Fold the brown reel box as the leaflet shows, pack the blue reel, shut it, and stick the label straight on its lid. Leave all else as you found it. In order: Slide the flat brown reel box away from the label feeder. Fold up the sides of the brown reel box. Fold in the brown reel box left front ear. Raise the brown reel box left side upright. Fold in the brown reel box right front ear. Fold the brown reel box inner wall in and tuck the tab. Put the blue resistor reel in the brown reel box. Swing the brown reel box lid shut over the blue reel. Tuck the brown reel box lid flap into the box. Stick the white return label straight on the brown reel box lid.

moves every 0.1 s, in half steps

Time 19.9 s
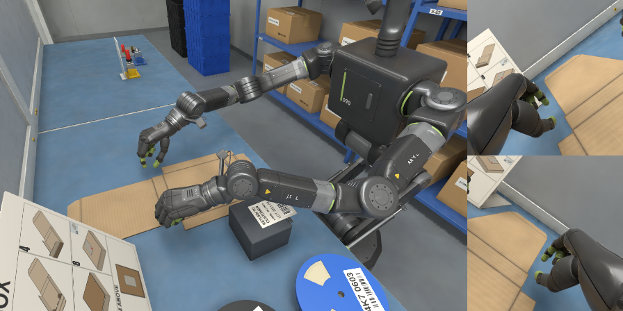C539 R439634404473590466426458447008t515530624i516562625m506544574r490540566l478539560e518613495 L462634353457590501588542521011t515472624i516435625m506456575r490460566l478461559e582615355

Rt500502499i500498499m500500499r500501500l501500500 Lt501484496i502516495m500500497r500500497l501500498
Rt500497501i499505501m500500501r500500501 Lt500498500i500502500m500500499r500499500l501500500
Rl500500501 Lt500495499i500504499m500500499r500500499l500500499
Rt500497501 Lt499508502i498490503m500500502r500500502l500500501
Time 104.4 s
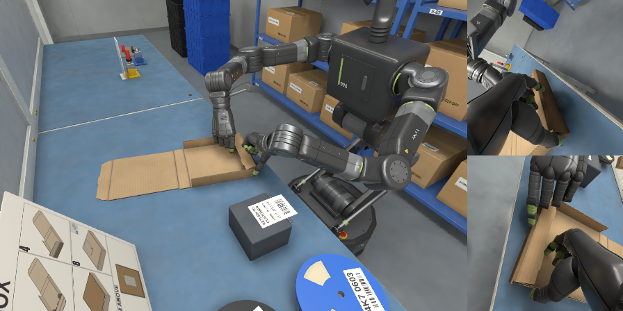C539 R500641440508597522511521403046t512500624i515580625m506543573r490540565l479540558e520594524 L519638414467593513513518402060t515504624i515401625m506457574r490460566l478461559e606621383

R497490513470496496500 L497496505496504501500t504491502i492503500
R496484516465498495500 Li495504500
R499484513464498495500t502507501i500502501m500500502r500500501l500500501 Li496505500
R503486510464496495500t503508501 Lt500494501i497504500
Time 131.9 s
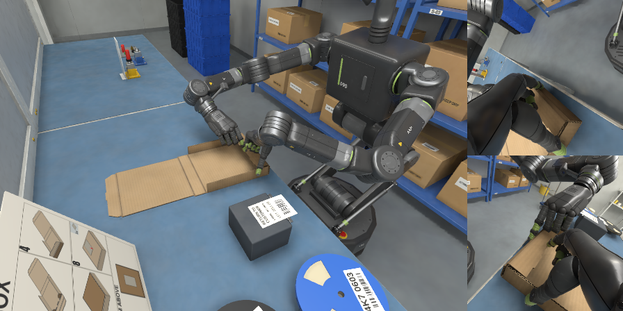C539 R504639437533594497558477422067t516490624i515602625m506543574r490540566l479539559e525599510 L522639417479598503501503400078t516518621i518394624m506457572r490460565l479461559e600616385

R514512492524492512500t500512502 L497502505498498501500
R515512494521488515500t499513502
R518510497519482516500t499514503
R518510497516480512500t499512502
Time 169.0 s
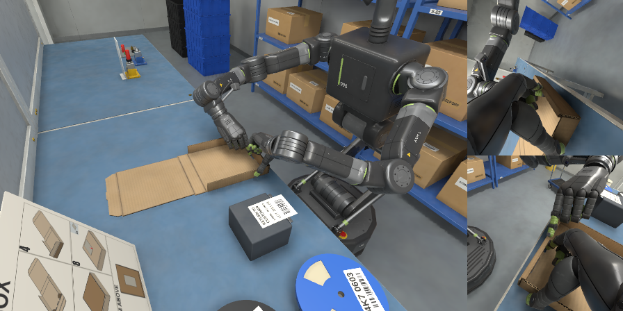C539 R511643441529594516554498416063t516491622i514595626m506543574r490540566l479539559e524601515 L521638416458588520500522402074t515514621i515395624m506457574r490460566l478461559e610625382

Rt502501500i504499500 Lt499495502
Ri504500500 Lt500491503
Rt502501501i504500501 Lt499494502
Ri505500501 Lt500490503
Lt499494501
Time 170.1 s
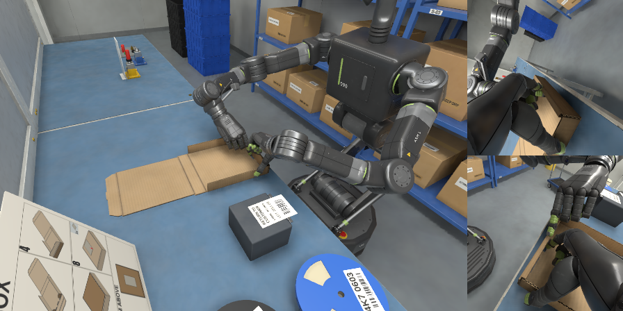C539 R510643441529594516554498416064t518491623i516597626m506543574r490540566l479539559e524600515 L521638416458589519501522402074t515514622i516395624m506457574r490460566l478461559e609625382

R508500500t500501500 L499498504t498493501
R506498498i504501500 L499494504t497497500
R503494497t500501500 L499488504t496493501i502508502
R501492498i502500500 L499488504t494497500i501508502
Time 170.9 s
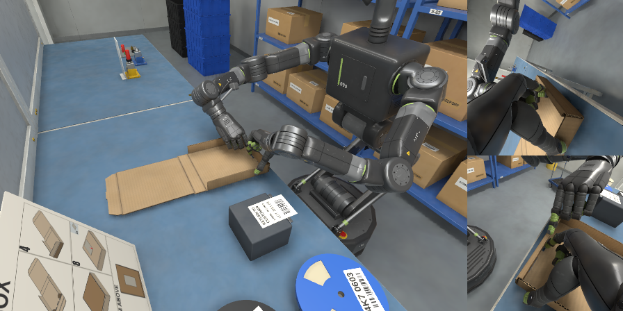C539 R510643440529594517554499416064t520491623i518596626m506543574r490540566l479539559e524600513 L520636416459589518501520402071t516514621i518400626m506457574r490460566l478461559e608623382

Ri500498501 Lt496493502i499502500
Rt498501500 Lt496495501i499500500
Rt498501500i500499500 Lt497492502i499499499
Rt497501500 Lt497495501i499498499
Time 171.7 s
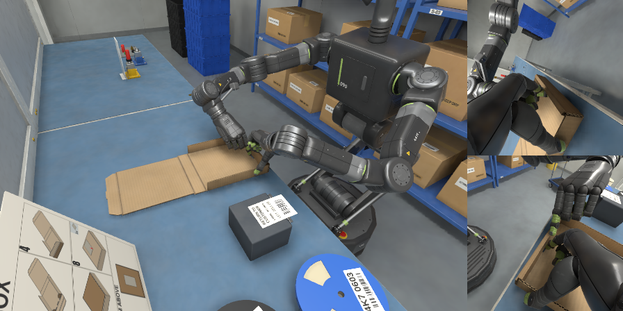C539 R510643440529594517554499416064t519490622i515595627m506543574r490540566l479539559e524600514 L520636416459590517501519402068t516512622i515402626m506457574r490460566l478461559e608623382

Rt497502500i501503499 Lt496495501i500492497
Ri501504499 Lt496498500
Lt496494501i500497499
Rt496501501 Lt496498500
Lt497495501
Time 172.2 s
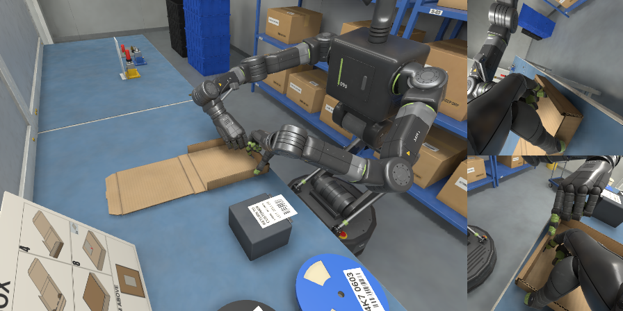C539 R510643440529594517554499416065t518490622i515596626m506543574r490540566l479539559e524599514 L520636416459590517501519402071t516513622i515397625m506457574r490460566l478461559e608623382

Lt496498500
Lt497495501i501499500
Ri502502500 Lt496498500
Lt497494501
Rt496503500i502501500 Lt496498500i500499500
Lt497494501
Lt496498500
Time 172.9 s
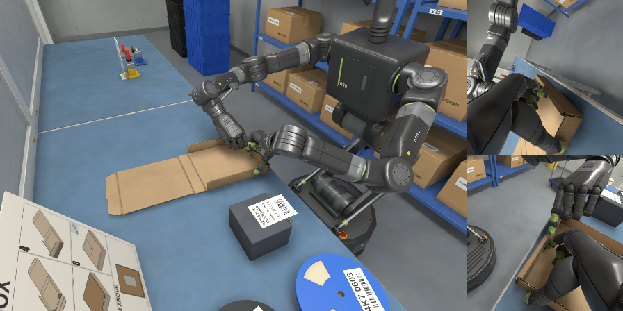C539 R510643440528594517554499416064t518491623i515597626m506543574r490540566l479539559e524599514 L520636416459590517501519402071t516513622i515397624m506457574r490460566l478461559e608623382

Lt497494501
Lt496498500i500498499
Lt497494501
Lt496498500
Rt496502501i503501500 Lt497494501i500496499
Lt496498500
Rt495503500 L501498504t497494501
Rt495504500 L501502504t496498500i500498499
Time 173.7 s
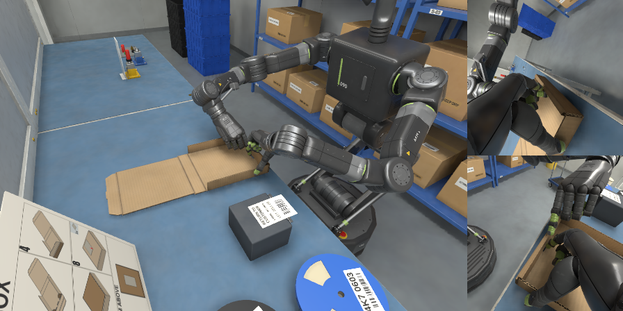C539 R510643440528594517554499416066t517490623i516597626m506543574r490540566l479539559e524599514 L520636416459590517501519402072t516513622i515395624m506457574r490460566l478461559e608623382

Rt495503500 L499508504t497495501i501500500
L499512504t496498500i501500500
R506498500 L497516505t496495501i500499500
Ri502501500 L497520505t496498500
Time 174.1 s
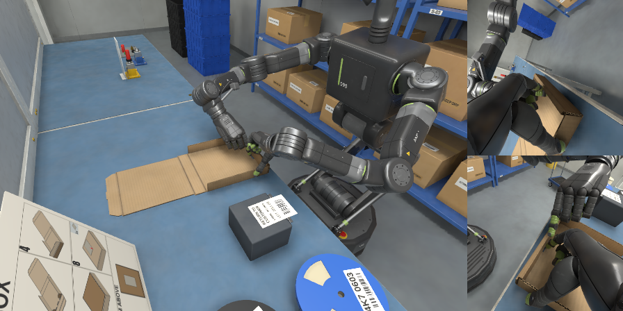C539 R510643440528594517554499416064t516491623i516597626m506543574r490540566l479539559e524599514 L520637416458589517501519402072t515513622i514395624m506457574r490460566l478461559e609624382

R508498500i502500500 L498520507t497495501i501500500
R508498500 L498518507t497498500i502502501
Lt498495501i503504502
R508500500 Lt498498500i504504502
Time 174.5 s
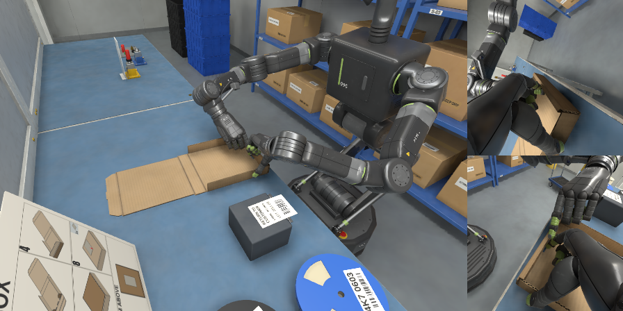C539 R510643441528594518554500416064t515491622i515597626m506543574r490540566l479539559e524600514 L520639415458589519501521402073t514512621i513391622m506457574r490460566l478461559e609624383

R509500502i502500501 Lt499495501i505506502
R511500501i502499501 L501514510t498498500i505507503
Lt499495501i505507503
R511502501t499502500 Lt498498500
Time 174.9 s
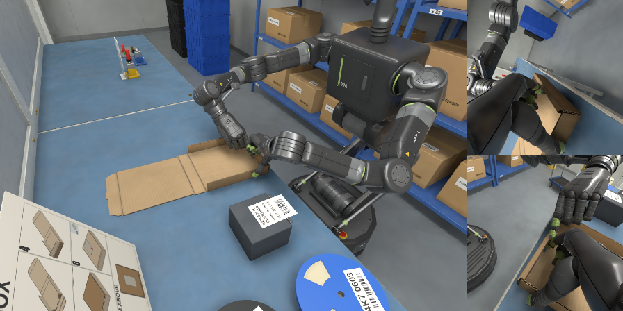C539 R510643441528594517554499416064t514491622i515596626m506543574r490540566l479539559e524600515 L520639416458589519501521402073t514513621i513393623m506457574r490460566l478461559e609624383

Ri503500500 Lt498494502
Rt500502500i503501500 Lt498497501i506507503
L500516506t499493502i506507503
Rt501501500 Lt498495501e499496498
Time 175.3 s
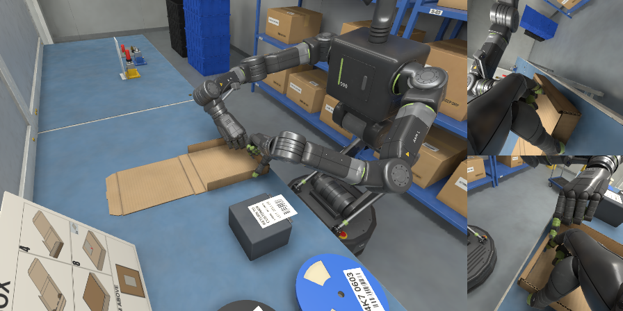C539 R510643441528594517554499416063t514491622i515596626m506543574r490540566l479539559e524600515 L520639416458589519501522402074t514514621i514393623m506457574r490460566l478461559e609625383

Ri504502500 Lt499492502i506507503
Lt498496500i506508503
Lt498493502
Rt501501500i504503499 Lt498496501
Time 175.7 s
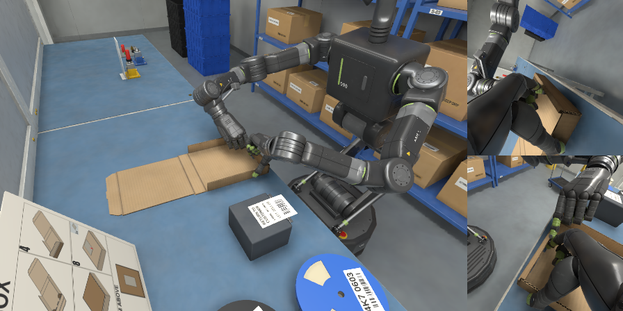C539 R510643441529594517554499416064t515491622i515596626m506543574r490540566l479539559e524600515 L519638416458589519501522402074t515513622i515393623m506457574r490460566l478461559e609624382

Lt498493502i506509504
Lt497496500
Rt501501501i504503500 Lt497493501i506510504
Lt497497500i506512504
Ri504502500 Lt498494501i506513504
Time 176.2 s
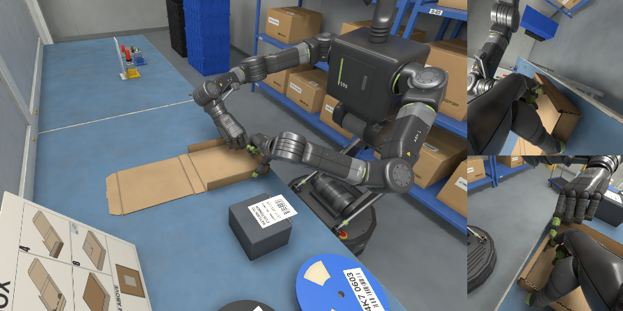C539 R510643441529594517554499416064t516491622i515597626m506543574r490540566l479539559e524600515 L519638415458589520501522402073t514513622i515392623m506457574r490460566l478461559e609624382

Lt498498500i506514504
Rt500501500 Lt498494501
Ri504501500 Lt497498500i506512504
Lt498494501i506513504
Ri504500500 Lt497497500
Rt501501500 Lt498494502i506514505
Ri504500501 Lt497497500i505515505
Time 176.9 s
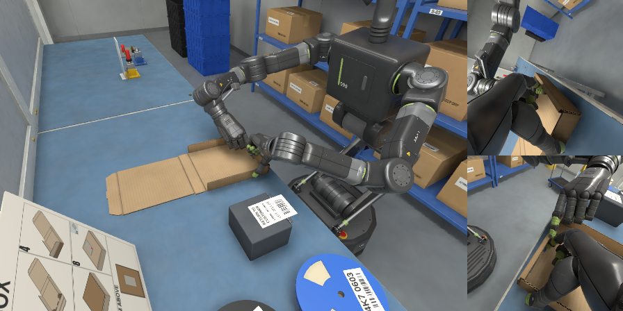C539 R510643441528594517554499416064t517491622i515597625m506543574r490540566l479539559e524600515 L519638416458588520501523403074t515513621i515392623m506457574r490460566l478461559e609624382

Ri504499501 Lt498493502
Lt498496501i505518505
Ri504499501 Lt498493502i505519505
Lt498495501i505519505
L502518506t498492502i505520506
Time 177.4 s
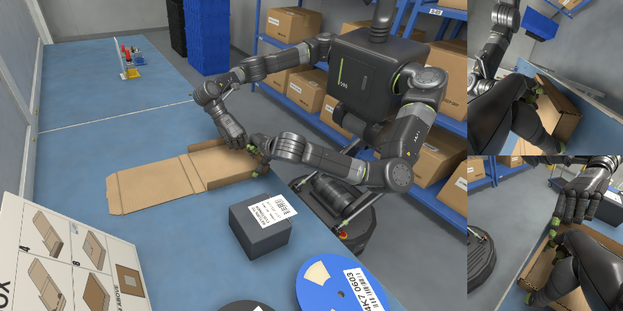C539 R511643441529594517554499416064t517491622i515596626m506543574r490540566l479539559e524600515 L519638416458588520501523403074t515514621i515393623m506457574r490460566l478461559e609624382

Ri504500500 Lt497496501
Ri504501500 Lt498492502i505521506
Lt497495501
Ri504502500 Lt498492502
Lt497495501i505519505
Lt498492502i505518505
Ri504503500 Lt497495501
Ri504503499 Lt498492502
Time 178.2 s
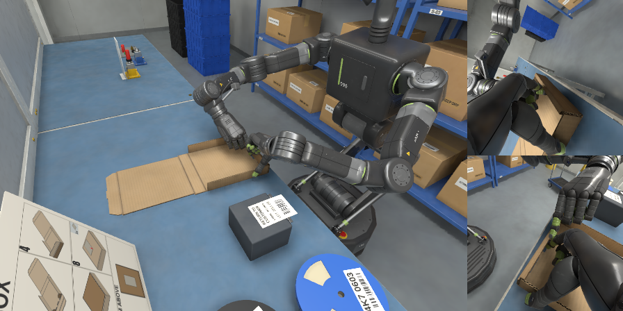C539 R510643441529594517554499416064t517491622i515596626m506543574r490540566l479539559e524600515 L519638416458588520501523403074t515515621i515395624m506457574r490460566l478461559e609624382

Lt497496500
Ri504504499 Lt498492502
Lt497496500
Lt498492502
Ri504503500 Lt497495501
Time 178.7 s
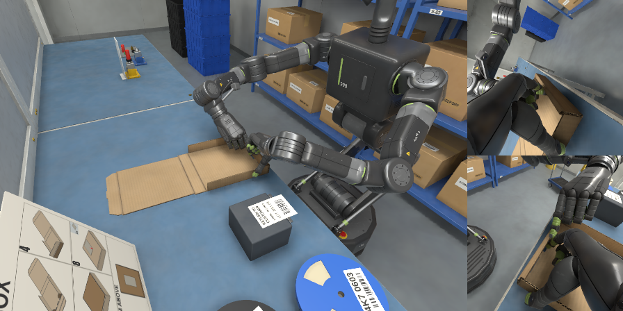C539 R510643441529594517554499416064t518491622i515597626m506543574r490540566l479539559e524600515 L519638416458588521501523403074t515515621i515395624m506457574r490460566l478461559e609624382

Lt498491502
Lt497494501
Lt498491502
Lt497494501
Lt498491502i505517504
Ri504504499 Lt497494501
Lt498491502
Lt497494501i505518504
Lt498490502
Lt497494501
Lt498490503i505517504
Ri504503500 Lt497493502i504516504
Lt498489503i505515504
Ri504502500 Lt498492502
Lt498489502i505513503
Lt497493501
Lt498490502i505512503
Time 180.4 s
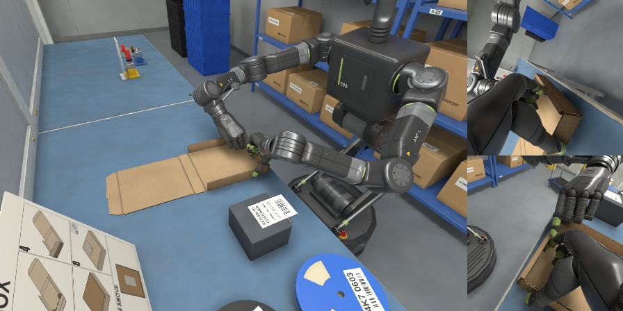C539 R510643441529594517554499416064t518491622i515597626m506543574r490540566l479539559e524600515 L520638416458588520501523403073t515514622i515396624m506457574r490460566l478461559e609624382

Lt497495500
Lt498491502i505512503
Lt497495501i505511503
Lt498491502
Lt497496500i505510503
L501516504t498492502i505510503
R507504504 L501506504487502499500t497496500i505509503
R504506507 L503498505485502498500t498492502
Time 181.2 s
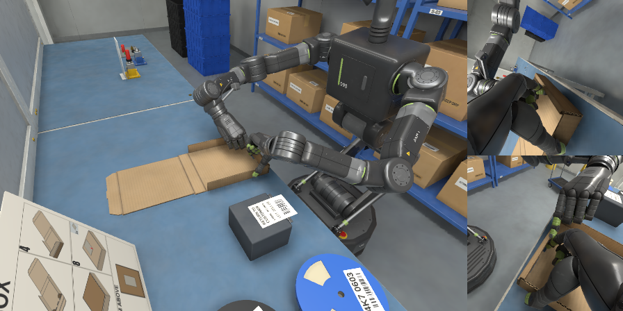C539 R510643441529594517554499416064t518491622i516597626m506543574r490540566l479539559e524600515 L519638416458589519501522402074t515515621i516396624m506457574r490460566l478461559e609624382

R502506508 L503494505t497495500
R504506507 L503494505t497492502i504507502
R504504507t498498501 L506492507t496495501i503504501
R504504507t498497501i503498501 L506492507t496491503i502503501
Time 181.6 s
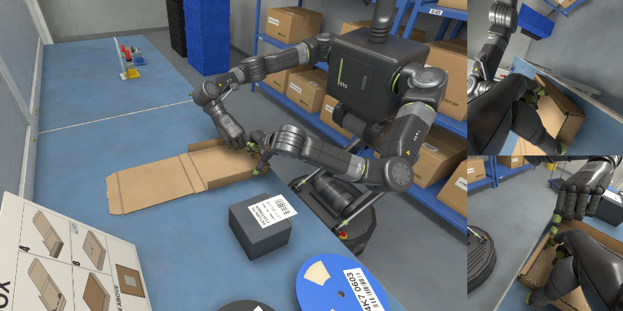C539 R510644442529594516554498416066t517491623i517600625m506543574r490540566l479539559e523601516 L520636416459590516501518402072t516515621i518400626m506457574r490460566l478461559e608622382

R504504507i502497501 L503494505t496494501i502502500
Rt499499500 Lt496491502
Rt498502500i500496501 Lt496494501i501499499
Ri500495501 Lt497492502i501498499
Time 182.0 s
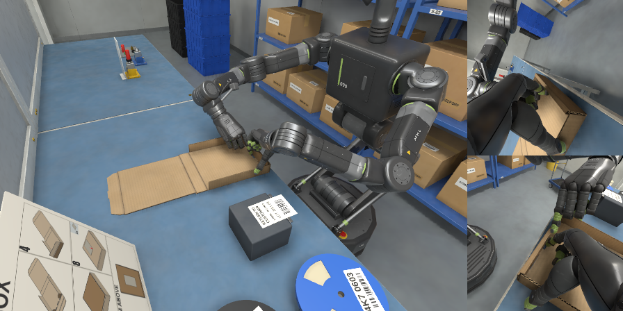C539 R510644442529594516555498416072t516485622i518601625m506543574r490540566l479539559e523601516 L520636417459590515501517402069t516514622i518402626m506457574r490460566l478461559e608622382

Rt498503501 Lt496496501i500495498
Ri499495501 Lt497494501i500493497
Lt496497500i499492497
Rt499505501i498494501 Lt497493501i499492497
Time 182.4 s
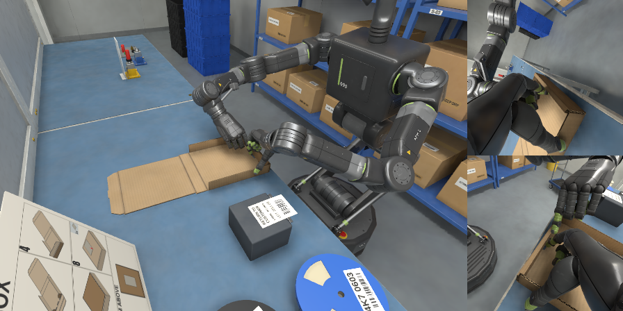C539 R510644442529594516555498416072t515485622i517600625m506543574r490540566l479539559e523601516 L520636416459590515501517401067t516511622i518401626m506457574r490460566l478461559e608622382

Lt495498500i498492497
Rt500505501i499494501 Lt496495501i498491496
Rt500504501i499494501 Lt496498500i498494498
Ri499494501 Lt497494501i499498499
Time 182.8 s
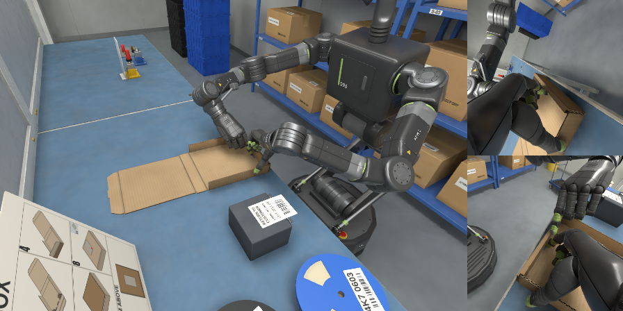C539 R510644442529594516555497416067t515488623i516599625m506543574r490540566l479539559e523601516 L520636416459590515501516401070t516512622i515396624m506457574r490460566l478461559e608622382

Ri499493502 Lt496498500
Rt499504501 Lt497495501
Ri499493501 Lt496498500
Rt499505501 Lt497495501
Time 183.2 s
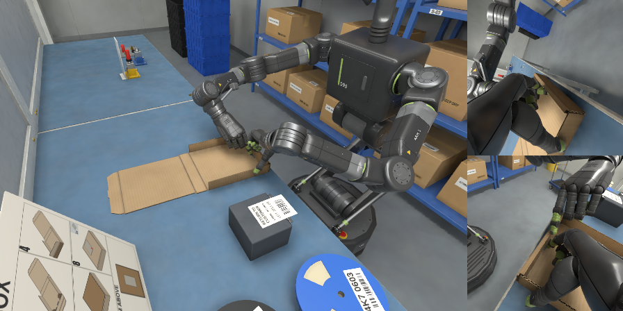C539 R510644442529594516555497417067t515489623i515598626m506543574r490540566l479539559e523601516 L520636416459590515501516401071t516512622i515395624m506457574r490460566l478461559e608622382

Rt499503501i499494501 Lt496498500
Lt497495501
Lt496498500
Rt500504500i500494501 Lt497495501
Ri500495501 Lt496498500
Lt497495501
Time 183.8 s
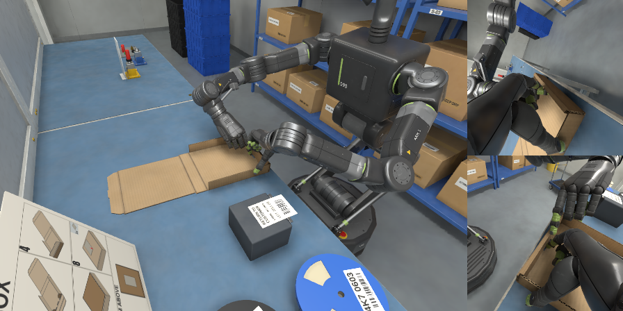C539 R510644442529594516555497417066t516490623i515598626m506543574r490540566l479539559e523601516 L520636417459590515501516401071t515512622i515395624m506457574r490460566l478461559e608622382

Rt499503501 Lt497498500
Rt499502501 Lt497495501
Ri500496501 Lt497498500
Rt499502500 Lt497495501
Ri500496500 Lt497498500
Rt499501500 Lt497495501
Ri500497500 L501496504501504502500t496498500
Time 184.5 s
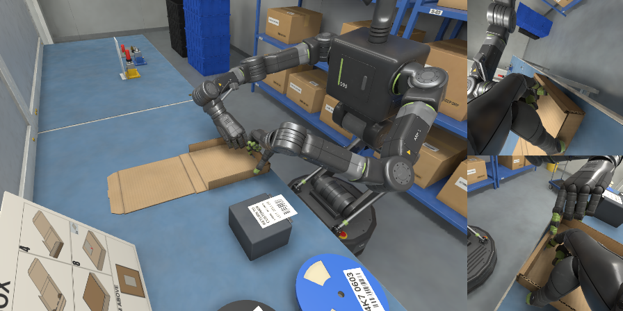C539 R510644442529594516555497416064t516492623i515598625m506543574r490540566l479539559e523601516 L520636417459590515501516401072t515512622i515395624m506457574r490460566l478461559e608622382

L507494502506510500500t497495501
Ri500496501 L511494503508514500500t496498500
Ri500495501 L510500508500514500500t497495501
Ri500494502 L507506513488510501500t498498500
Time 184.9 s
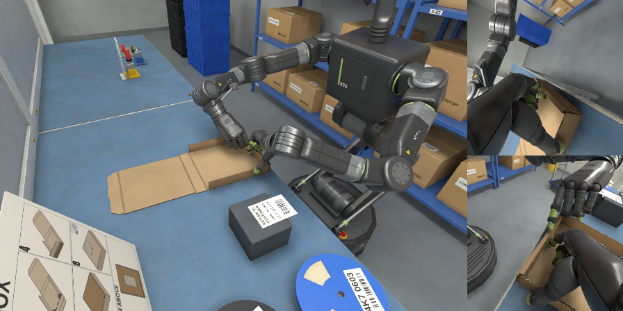C539 R510644442529594516555497416064t516491623i515598625m506543574r490540566l479539559e523601516 L522636417460590519493518402072t513513621i515395624m506457574r490460566l478461559e608622382

Ri500493502 L499506513486500502500t499494501
L495504512490494501500t499497500
L494502510496494501500t499493502i500498500
Lt499497501
